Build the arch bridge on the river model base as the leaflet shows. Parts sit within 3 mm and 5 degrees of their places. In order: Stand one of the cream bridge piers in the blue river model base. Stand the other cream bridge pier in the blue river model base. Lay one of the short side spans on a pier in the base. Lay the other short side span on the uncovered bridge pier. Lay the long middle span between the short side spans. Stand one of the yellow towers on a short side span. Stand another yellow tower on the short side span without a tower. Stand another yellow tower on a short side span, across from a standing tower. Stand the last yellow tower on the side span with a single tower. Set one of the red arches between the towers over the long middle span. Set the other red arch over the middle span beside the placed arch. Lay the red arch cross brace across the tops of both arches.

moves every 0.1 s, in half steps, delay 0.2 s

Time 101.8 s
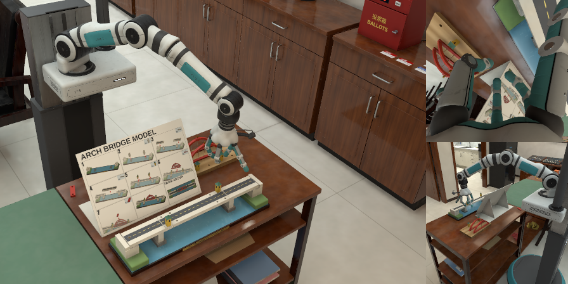C536 R520789632491599512418500442032t500476646i612464630m514519647r486520646l387463629e444685669

R506530601514498510500
R506538594513500509500
R502544583511500507500
R501542556
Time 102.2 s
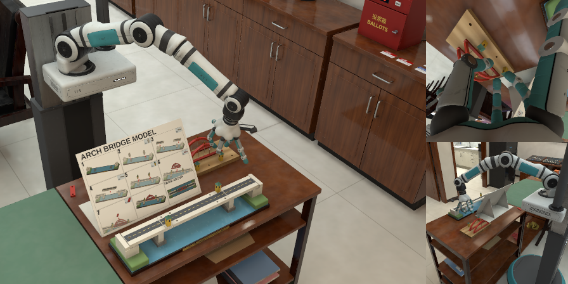C536 R522796657482596523419499441032t500476646i612464630m514519647r486520646l387463629e450689678

R498536528502500501500
R499520509502500499500
hold
R498498501
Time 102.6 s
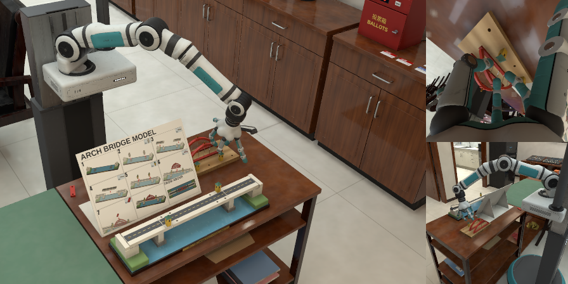C536 R523804667479594526420499441032t500476646i612464630m514519647r486520646l387463629e452693680

hold
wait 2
R496508499
R495520497
R496534499
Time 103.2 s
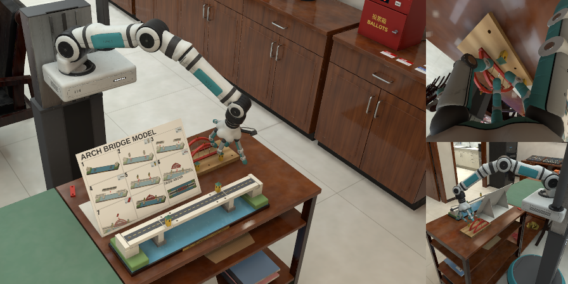C536 R523805667480594527420500440032t500476646i612464630m514519647r486520646l387463629e453694680

R498542499
R498538501
R496526501
R496512501
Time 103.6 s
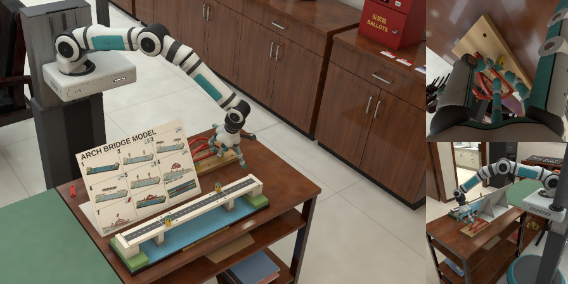C536 R523813667479594527420499440032t500476646i612464630m514519647r486520646l387463629e454700679

hold
hold
hold
Rt500503500i501499499m498497500r502497500
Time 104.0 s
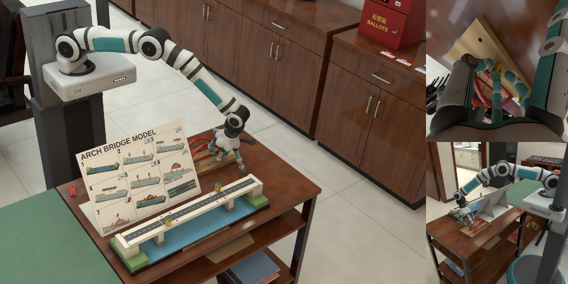C536 R522816667480594527420500440032t500476646i612464630m514519647r486520646l387463629e454701679

Rt500505500m497496500r503496500
Rm497496500
Rt500505500i501500499m497496500r503496500
Rt500505500m497496500r503496500
Rt500505500m497496500r503496500
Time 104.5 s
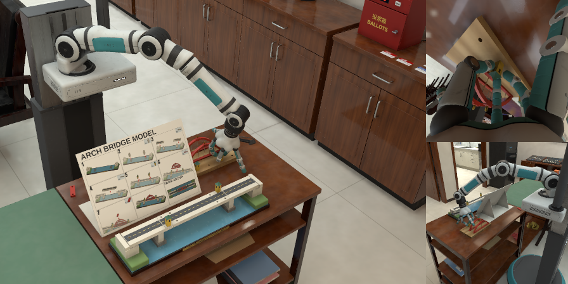C536 R522816667480594527420500440022t500481647i612463630m511515647r489516647l387463629e454701679

Rt500505500m496495500r503496500
Rt500501500m498497500r503496500
Rt500503498m498497498r502498498
Rt500507496i499500500m496495496r504495496l502501502
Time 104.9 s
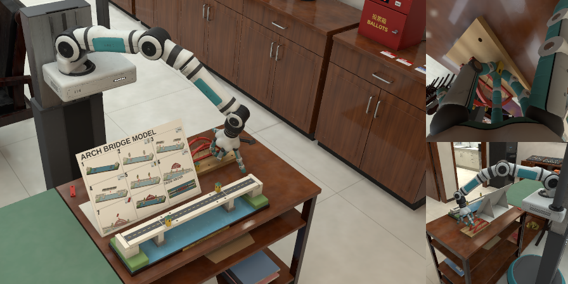C536 R522816667480594527420500440015t500485647i611464631m509512648r491513647l387463629e454701679

Rt500512493i496501503m495492494r505493494l506502505
Ri494502505m495492494r505492495l507502506
R498490501t500512494i495502504m495492495l506502505
R498480501t500511494i497501502r504492496l506502505
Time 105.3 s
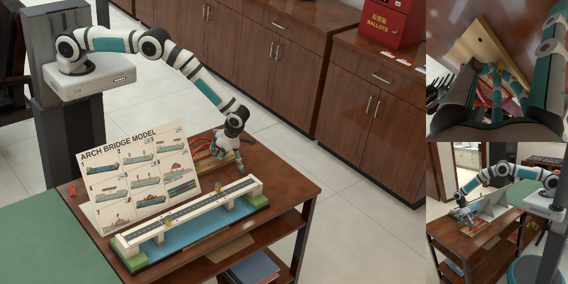C536 R522816667480594527420500440012t500485646i606465635m508511647r492512646l391464632e454701679

R498466501i498501501l506502505
R496450499502498499500l506502504
R497430497500486494500l505502504
R500410492500464485500
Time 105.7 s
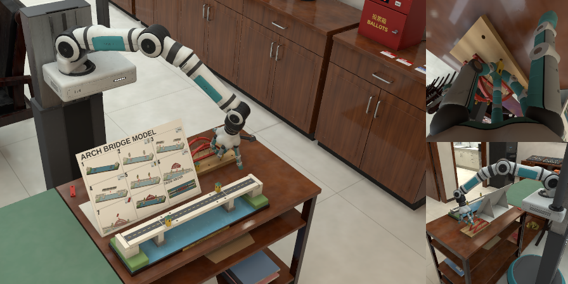C536 R523811667480594527420500440012t500486646i597468642m508511646r492512646l397467638e454699680

R502400485500444479500i504499497l503501502
R503404476501430475500m496491495r503491495l500500499
R505412467498422473500
R507416460497420476500l501500501
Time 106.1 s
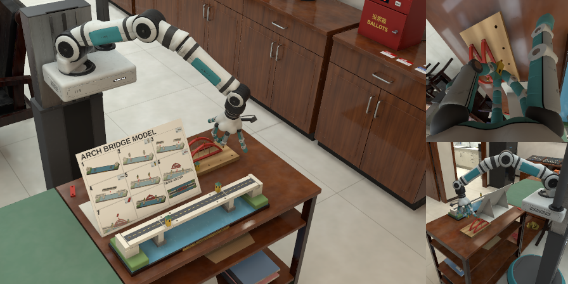C536 R523790664485597520448510415012t500486646i595469643m508511646r492512646l403468642e448681681

R508422450495420478500l506502503
R509432441494420479500
R511442432492420481500l501500501
R510450424489418485500l503501501
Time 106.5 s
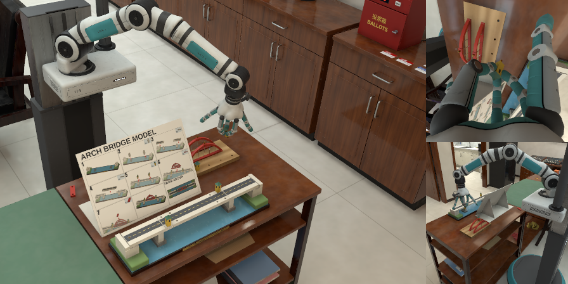C536 R526776655492599511499511401012t500485646i595469643m508511646r492511646l405469643e444674681

R510462417487418485500l502501501
R510474415486418488500l499500499
R507486412484418490500m497491496l501500500
R502496411483418493500
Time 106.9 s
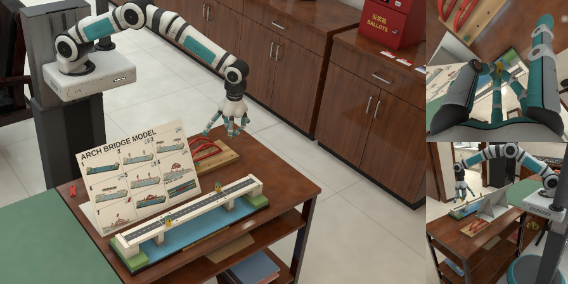C536 R529767638500600501556501417012t500485646i595469643m508511646r492511646l409470644e441672678

R500506410481420493500
R496514413480420496500r503491496l502501501
R493524416477420499500
R492530419475420499500
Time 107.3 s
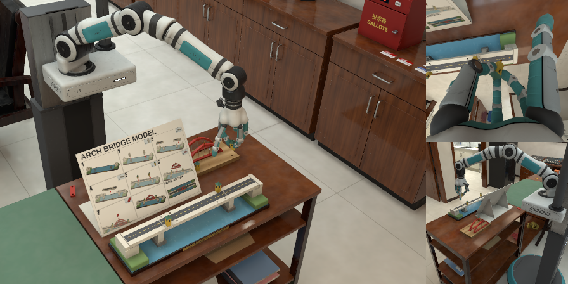C536 R530768616508599489595489471012t500485646i595469643m508511647r492511646l410470645e440676671

R487540424475420501500
R482550428474420504500
R481560437473428506500
R480570448477442507500
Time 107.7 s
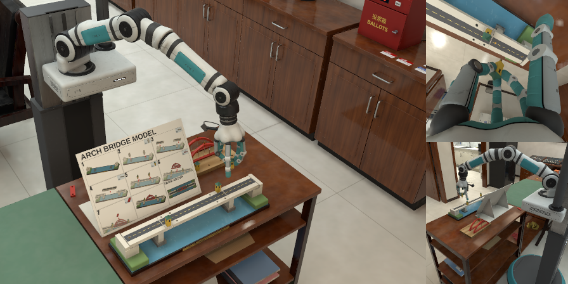C536 R529775601515597480597490524012t500485646i595469643m508511647r492511647l410471645e439678666

R483566465485460505500
R488554483490480501500
R494532495496494499500
R496514499m497491495r502491495
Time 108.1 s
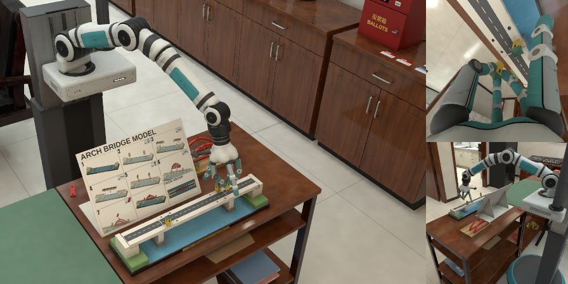C536 R526789590520594473581499559012t500485646i595469643m508511647r492511647l410471645e439684661

hold
hold
hold
R498502501501506502500
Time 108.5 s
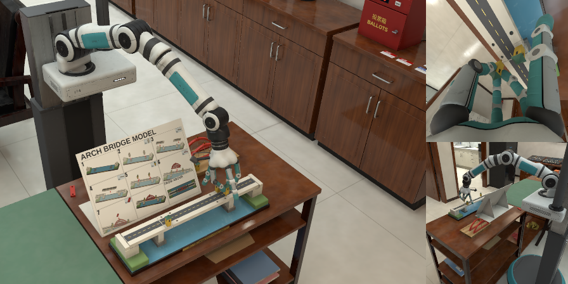C536 R526792590520594473580500560012t500485647i595469643m508511647r492511646l410471645e439686660

R498508501501510504500
R496510501
R496508501
R498504501
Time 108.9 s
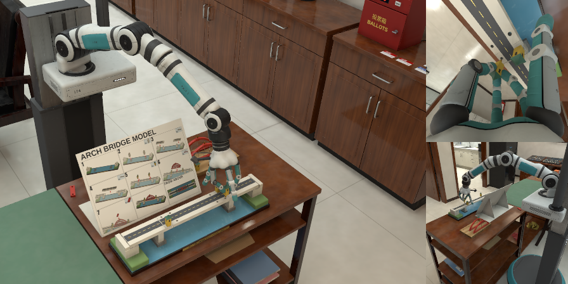C536 R526794590518594472583501556012t500485647i595469643m508511647r492511646l410471645e440688660

R498504501
R498502501
hold
R496498501
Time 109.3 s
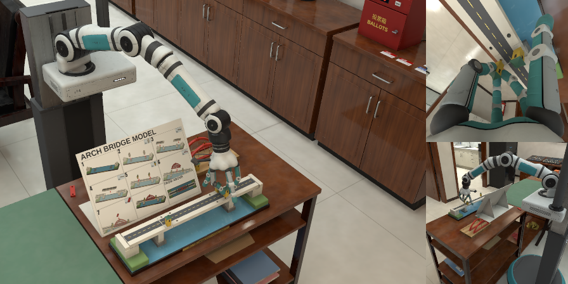C536 R526795590518594472583501556012t500485647i595469643m508511647r492511646l410471645e441689660

hold
hold
R498504501500502500500
R498508501
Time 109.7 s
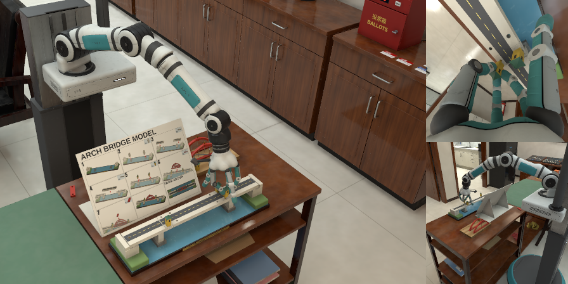C536 R526795590518594472583501556012t500485647i595469643m508511647r492511646l410471645e440689660

R496512501
R496508501t500512493m498491495r501491495
R496504501
hold
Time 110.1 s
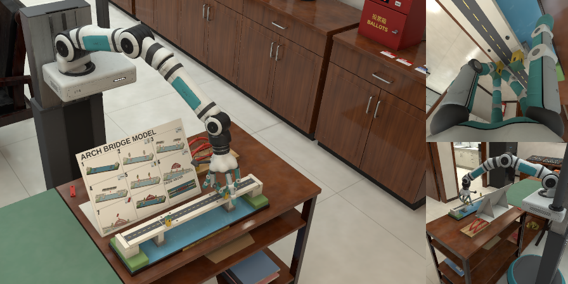C536 R526798590517595472583501555012t500485647i595469643m508511647r492511646l410471645e441691660

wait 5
R496500501t500506497i502499499m499496498r501496498
Rt500500501i501500500m500499500r500499500
Rt500499500m501500500r499500500
Rm501501500r499501500
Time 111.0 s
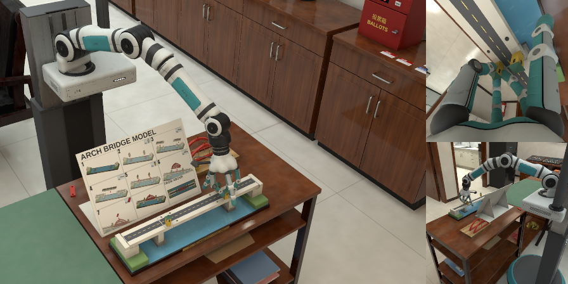C536 R526798590517594472583501555013t500485647i595469643m508511646r491511646l410471645e441691660

Rt500500499
Rt500499500i502499499m502502500r499501500l498499499
Rt500495500i505498496m504505500r497504500l495498497
Rt500491499i510496493m506508500r496507500l487496492
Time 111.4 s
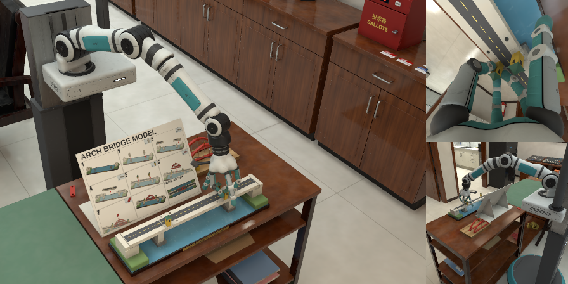C536 R526798590517594472583501555016t500483647i594470644m509513647r490513646l410471645e441691660

R498496501t500494499i514495490m504506500r496506500l485495491
Rt500497500i513496490l485495490
Ri509497493l489496492
Ri504499496l494498494
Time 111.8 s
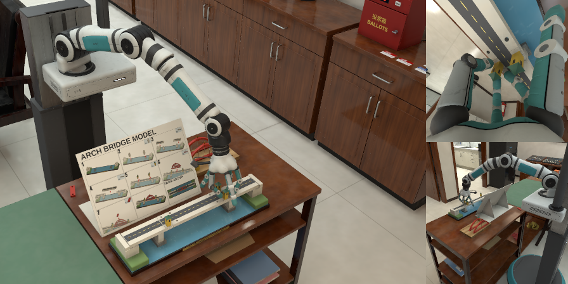C536 R526798590517594472583501555031t500476646i605466636m514519646r486518646l396466637e441691660

R496486501i503499497l496499496
R496468501i503499497l496499496
R497452505i502499498l498499498
R498448515i504499496l498499498
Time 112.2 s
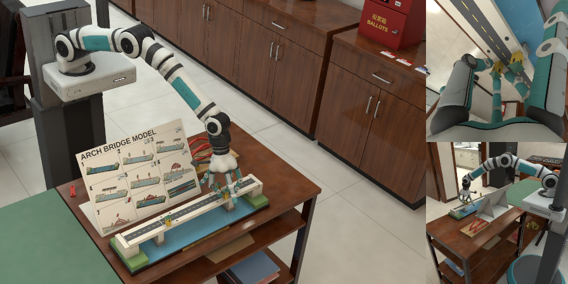C536 R526796590517594472583501555032t500476647i609465633m514519646r486519646l391465633e441689660

R500454542501500502500l497499498
R502468575502500506500l496499496
R503480597505502509500i502499498
R502488608507504515500
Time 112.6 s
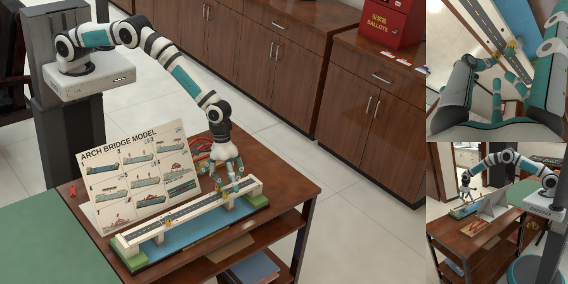C536 R526787599516595472583502555032t500476647i609465632m514519646r486519646l389464631e440680665

R497492612508504519500l499500499
R495496612508504519500i504499496
R488502612508504519500
R483506610506504519500
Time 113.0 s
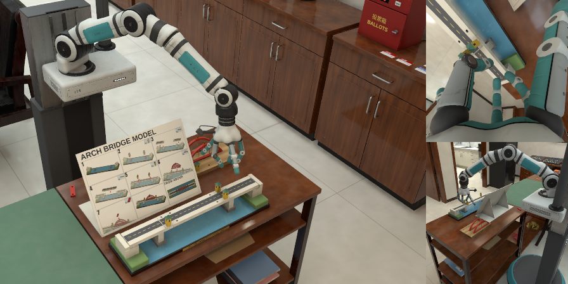C536 R526785619505597476584508554032t500476647i609465633m514519646r486519646l387463629e441676673

R475512608506506519500i502499498
R463518605508506520500
R448528589508504520500
R430538565508504519500i504499496
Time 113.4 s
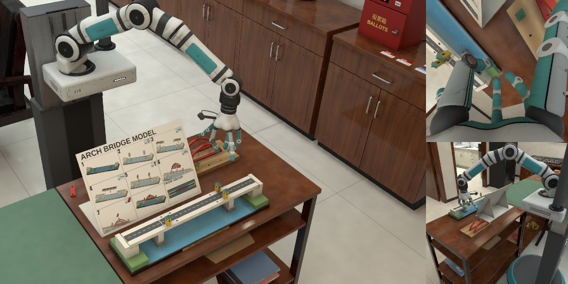C536 R522788643491598480584518551032t500476647i609465633m514519646r486519646l387464629e444674683

R418548532507504515500
R417552496504504511500
R434552476502502508500
R461546481
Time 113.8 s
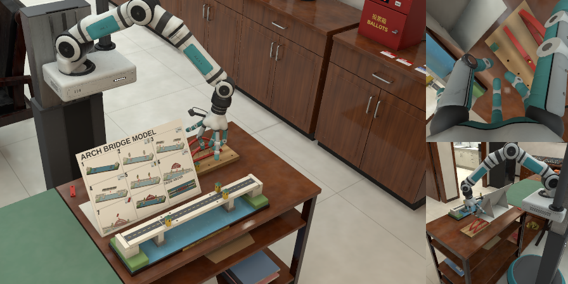C536 R507797654479597485583526549032t500476647i610465632m514519646r486519646l387464629e444672687

R482530489
R493512496
hold
hold
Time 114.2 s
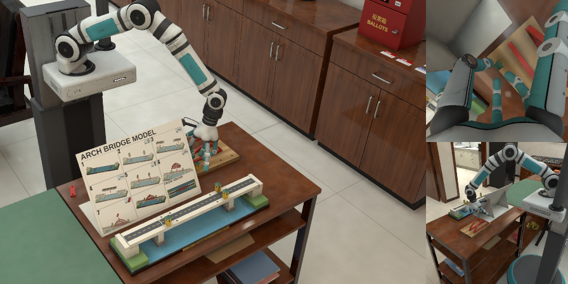C536 R500806650476596486583528549032t500476647i610465632m514519646r486519646l387464629e445674683

hold
R498508501
R498520501
R498532501
R500538500
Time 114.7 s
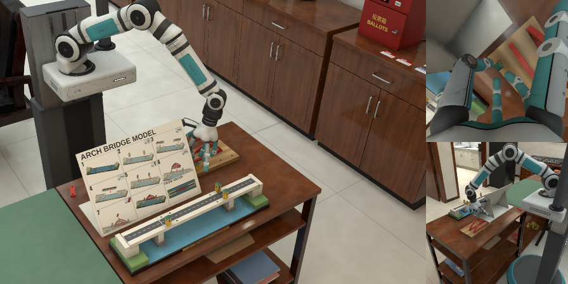C536 R499807650476596486583528549032t500476647i610465632m514519646r486519646l387464629e446676683

R498536501
R498526501
R496512501
R498502501
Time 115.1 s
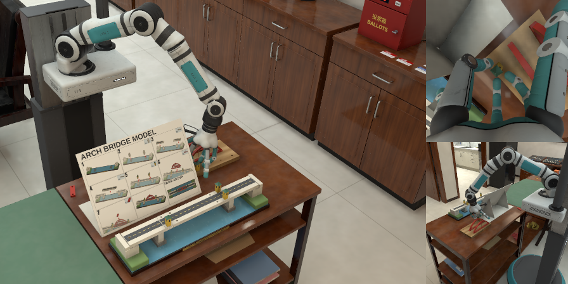C536 R500814650476596486582528549032t500476647i610465632m514519646r486519646l387464629e448680682

hold
hold
Rt500502500m499499500r501500500
Rt500505500m497496500r502497500
Rt500505500
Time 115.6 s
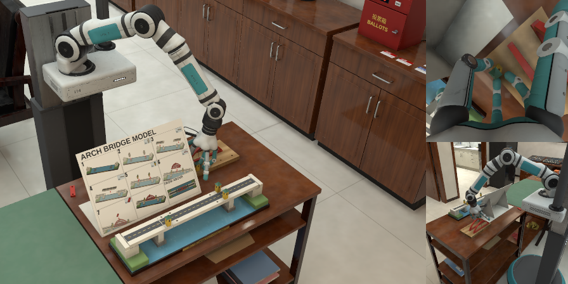C536 R500816650476596486583528549032t500476647i610465632m514519646r486519646l387464629e448681682

Rt500505500m497496500r502497500
Rt500505500m497496500r503497500
Rt500505500m497496500r503497500
Rt500505500m497496500r503497500
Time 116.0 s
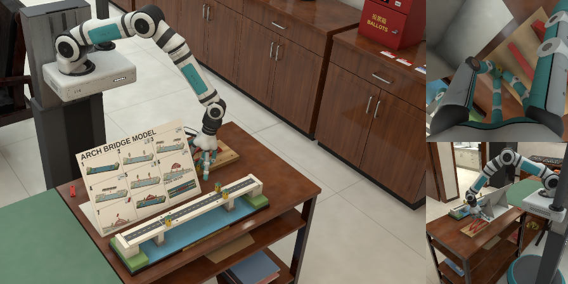C536 R500816650476596486583528549021t500482647i610465632m511515647r488516646l387464629e448681682

Rt500505500m497495500r502496500
Rt500500499m500499499r502496500
Rt500505497i503499497m497496497r501497498l501500501
Rt500509494i500499500m495493495r504495496l504501504
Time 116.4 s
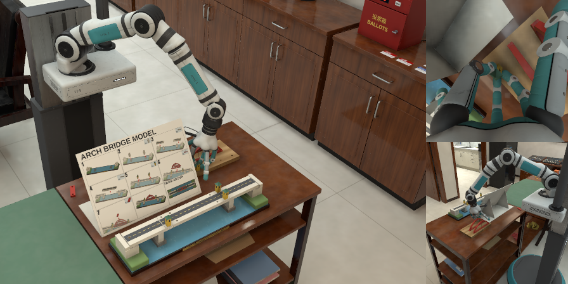C536 R500816650476596486583528549015t500485648i610465632m509513648r490514647l387464629e448681682

Rt500513493i497501503m494491494r505493495l506502505
R496496499i494502505l506502505
R496486499t500511494i493502505l506502505
R498472501i494502505l506502505
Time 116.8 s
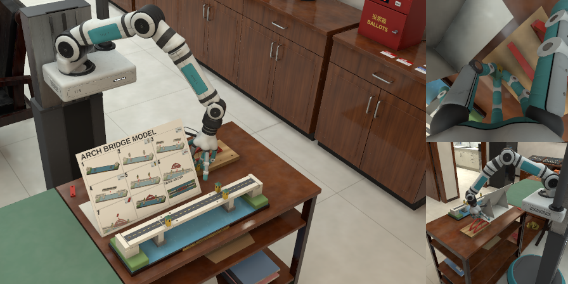C536 R500816650476596486583527549013t500487646i608465634m508512647r491514646l392465633e448681682

R498454501i495502504l506502504
R499436502i494502504l506502504
R502414506t500510495i497501502r505492495l506502504
R505396509l507502504
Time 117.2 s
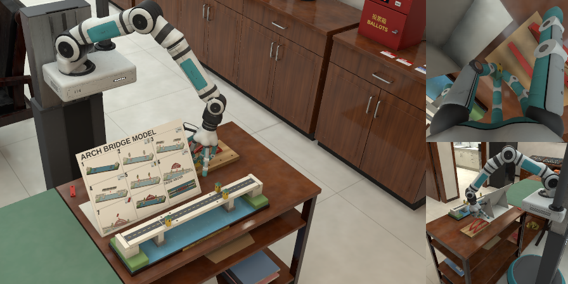C536 R500809650477596486583527549013t500487646i601467639m508512646r491514646l399467638e447678683

R508388512502500499500i499500500l507502504
R513388515
R516390512501502498500i498501501l505502503
R516390504501502498500i496501502
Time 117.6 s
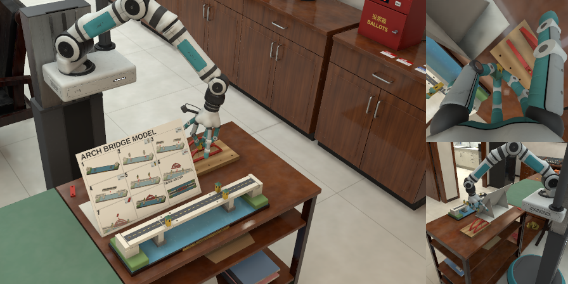C536 R502785653477596486583526549013t500487646i597469642m508512646r491513646l407470643e438663687

R510392486503502497500
R502400466503502497500i496501502
R491418436503502495500i497501502
R478442415
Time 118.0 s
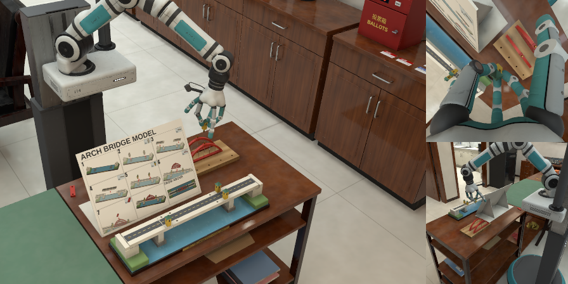C536 R505762650480597488584524549013t500487646i593470643m508512646r491513646l410471645e431656688

R468466401501502498500
R462482397503502495500
R458494396
R458502396501502496500i501500499
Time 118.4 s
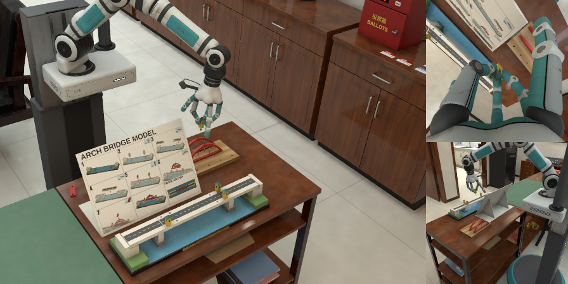C536 R501754633482598490585521548013t500487646i591470645m508512646r491513646l410471645e427654683

R456510398501502496500
R456516398501502496500
R454522399501502498500i498501500
R455526401501502498500
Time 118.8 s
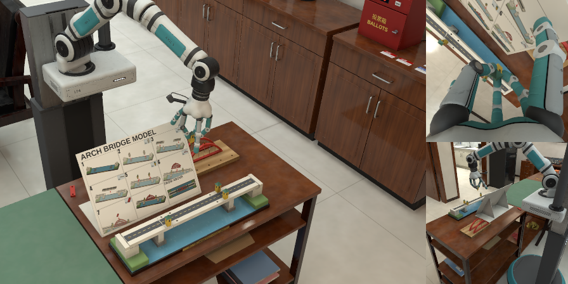C536 R491756608485599492587517547013t500487646i592470644m508512646r491513646l410471645e424658670

R454530403501502496500
R455536407501500496500
R455544409
R458552410499500498500
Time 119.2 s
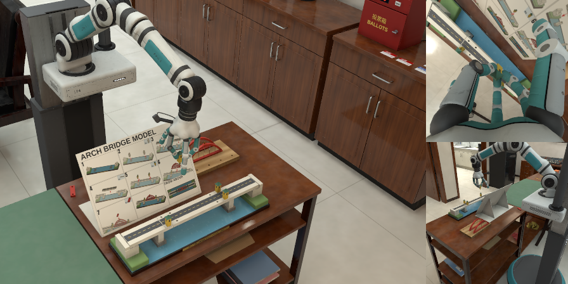C536 R483762590487599494588514546013t500487646i589471645m508512646r491513646l410471645e423663662

R460560416
R463568426
R470578442
R476580457
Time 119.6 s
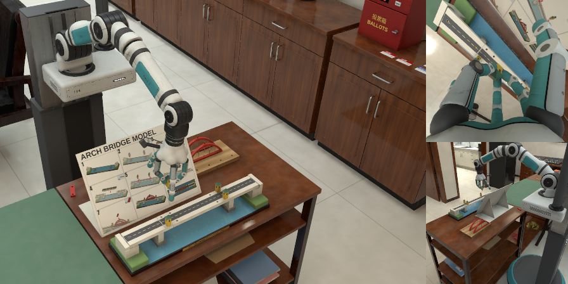C536 R475774571488599494588513546013t500487646i589471644m508512646r491513646l410471645e422675650

R486568475
R493548492
R498524501
hold
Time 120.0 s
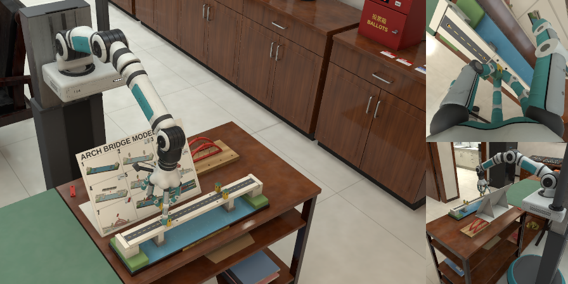C536 R471791563488599494588513546013t500487646i589471644m508512646r491513646l410471645e422689642

hold
hold
R496506499499500502500
R495512497499500504500
R496512499
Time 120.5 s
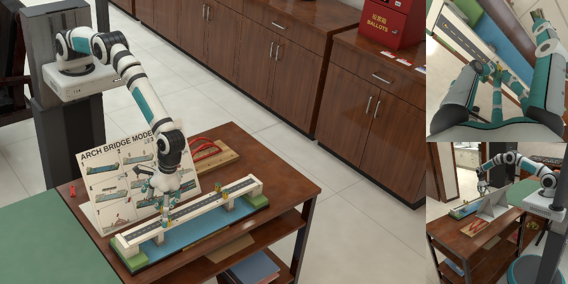C536 R471792563488599494588514546013t500487646i589471644m508512646r491513646l410471645e423690642

R498508501
R498506501
R498506501
hold
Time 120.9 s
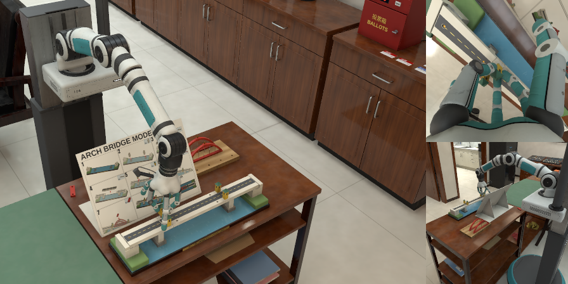C536 R471795562486599494587515546013t500487646i589471644m508512646r491513646l410471645e423692641

hold
hold
R496504501
R496510501
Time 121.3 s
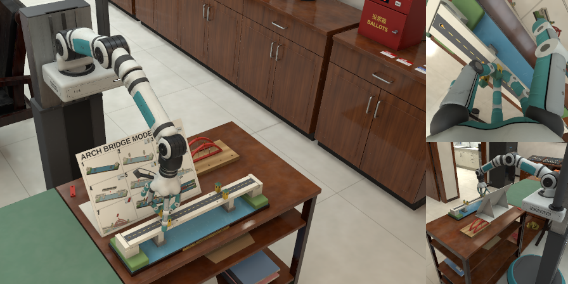C536 R471796562486599493587515546013t500487646i589471644m508512646r491513646l410471645e423692641

R496512501
R498508501
R498504501
hold
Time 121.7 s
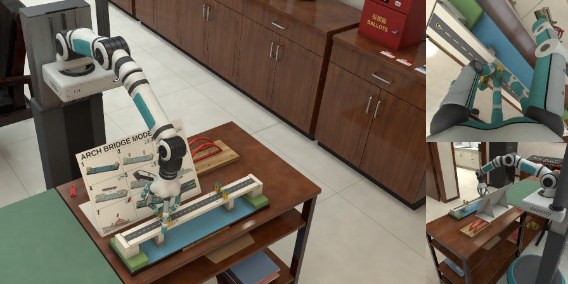C536 R471798562486599494587515546013t500487646i589471644m508512646r491513646l410471645e423693641

hold
Rt500507496m497493497r504494496
Rt500503499m499498499r501498499
Rt500499500m500501500r500501500
Rr499501500
Rt500499500m500501500
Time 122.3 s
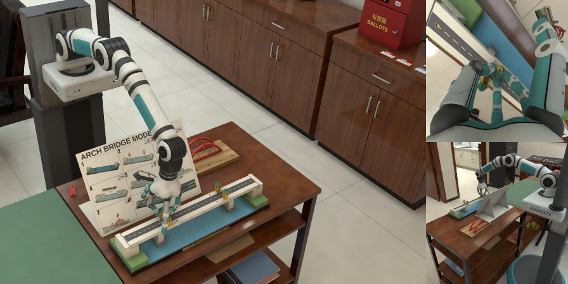C536 R471798562486599493587515546015t500486647i589471644m509513647r491514646l410471645e424694641

Rm501501500r499501500
Rt500496500i503499499m502502500r498502500l497499499
Rt500492499i509497495m504504499r496504500l490497495
Rt500494499i513496493l485495490
Rt500497500i513496492m502503500r498502500l487495490
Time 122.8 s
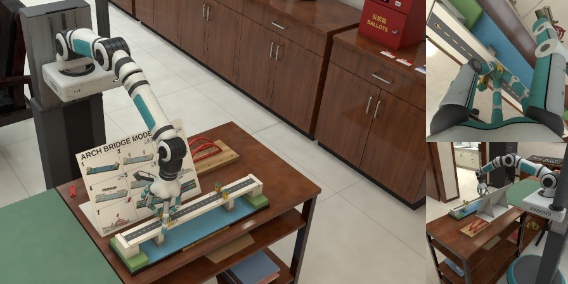C536 R471798562486599494587515546020t500483647i591471644m510515647r489516646l408470645e424694641

R496494501i511496493r500500501l491497493
R496478501i510497493l491497492
R499456502i508497494l493498494
R501428510
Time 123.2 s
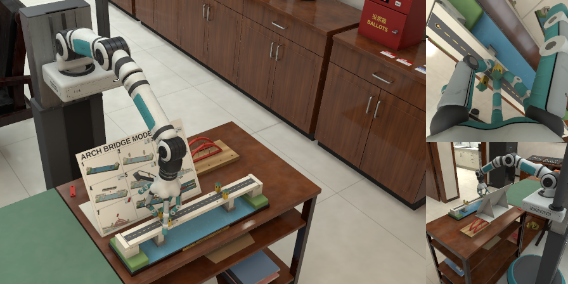C536 R471797562486599494587515546028t500478647i608465634m513518646r487518647l393465634e423693641

R503412524
R510406547i502499498
R515412569500504500500
R516422581499516498500l499500499
